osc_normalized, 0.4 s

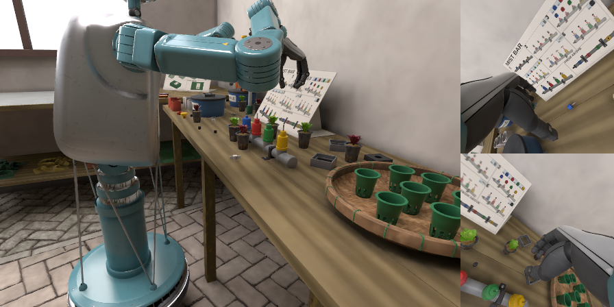R 547 -232 992, 0 0 -100, 99 -17 0, 30, tips 15 24 125, 23 69 126, 6 69 125. L 561 172 961, -3 17 -98, -98 -18 0, 64, tips 15 6 124, 15 -102 125, 6 -43 75. Base. Camera 48 -982 1078, 35 87 -34, 93 -37 1

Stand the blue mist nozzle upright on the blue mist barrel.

[0.000, 0.000, 0.000, 0.000, 0.000, 0.000, 0.37, 0.000, 0.000, 0.000, 0.000, 0.000, 0.000, 0.000, 0.000, 0.000, 0.033, 0.009, -0.105, 0.055, 0.011, 0.001, 0.32, 0.001, -0.107, 0.002, 0.003, 0.116, 0.002, 0.000, 0.000, 0.000, 0.000, 0.000, 0.000]
